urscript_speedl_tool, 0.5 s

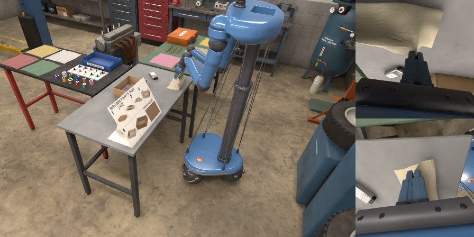R 109 1013 1994, -23 97 10, 93 24 -26, 2. L 39 989 1817, -35 92 16, -40 1 -92, 3. Base. Camera 1093, 4 62 78, 100 -6 0

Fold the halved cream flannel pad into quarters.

speedl(in_tool([-0.009, 0.022, -0.020, 0.12, 0.02, -0.03]), a=5) # right
rq_move(255) # right
speedl(in_tool([0.033, 0.007, -0.035, 0.00, -0.18, -0.07]), a=5) # left
rq_move(239) # left
set_base([0.000, 0.000, 0.000])
